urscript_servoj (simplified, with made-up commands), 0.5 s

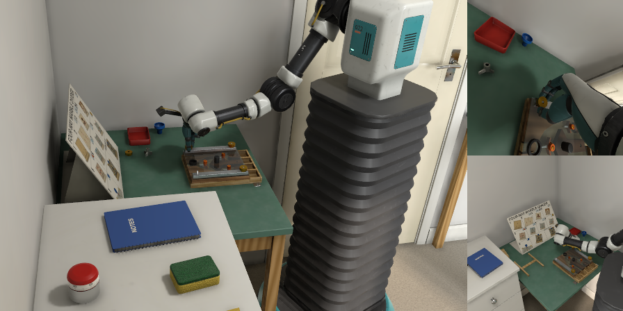R joints 23 10 63 -22 -107 121, 407 -415 61, 0 0 -100, -63 -77 0, 18, tips 14 30 124, 24 64 125, 6 63 125, -10 43 56, -22 42 51. Torso joints 452. Base. Camera 1337 1000 978, -55 -68 -49, -80 60 6
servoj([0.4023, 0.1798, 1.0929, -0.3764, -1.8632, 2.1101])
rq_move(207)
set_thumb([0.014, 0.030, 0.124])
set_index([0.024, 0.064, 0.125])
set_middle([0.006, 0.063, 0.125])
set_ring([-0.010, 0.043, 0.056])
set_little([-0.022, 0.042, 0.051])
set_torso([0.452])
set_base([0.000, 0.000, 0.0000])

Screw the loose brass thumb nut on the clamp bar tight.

servoj([0.1551, 0.1976, 1.4271, -0.4466, -1.5542, 1.5183])
rq_move(180)
set_thumb([0.014, 0.025, 0.124])
set_index([0.024, 0.069, 0.126])
set_middle([0.006, 0.067, 0.125])
set_ring([-0.010, 0.043, 0.055])
set_little([-0.021, 0.042, 0.051])
set_base([0.000, 0.000, 0.0002])
